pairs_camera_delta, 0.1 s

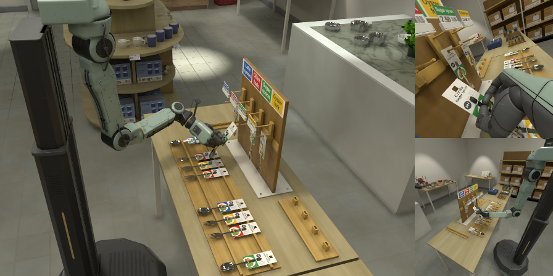R 78 9 1900, 79 34 50, 25 57 -78, 0, tips 22 43 128, 25 67 131, 8 54 76, -14 51 67. Base. Camera 1201, 2 -83 -55

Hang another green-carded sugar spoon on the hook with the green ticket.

position x=+8 y=+1 z=-35 rotation rx=+2.8 ry=+5.6 rz=-7.4 thumb thumb_x=+1 thumb_y=+6 thumb_z=-3 index index_x=+1 index_y=-5 index_z=-2 middle middle_x=+0 middle_y=-1 middle_z=+1 ring ring_x=+0 ring_y=+0 ring_z=+0 | base forward=+0 left=+0 turn_left=+0.0
